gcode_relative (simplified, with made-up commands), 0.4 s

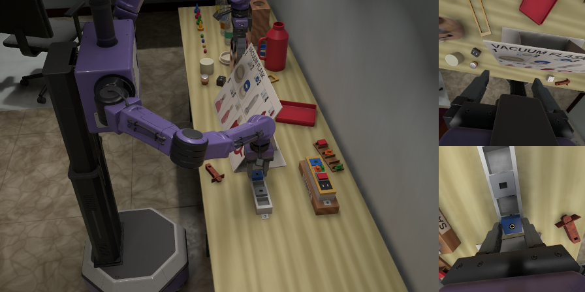R 521 -247 56, 0 0 -100, -100 0 0, 45. L 518 202 316, 0 0 -100, 0 -100 0, 94. Base. Camera 249 -1343 1185, 9 74 -67, 99 -12 0

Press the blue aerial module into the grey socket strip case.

T1 G91 G1 X0.1 Y-0.1 Z5.9
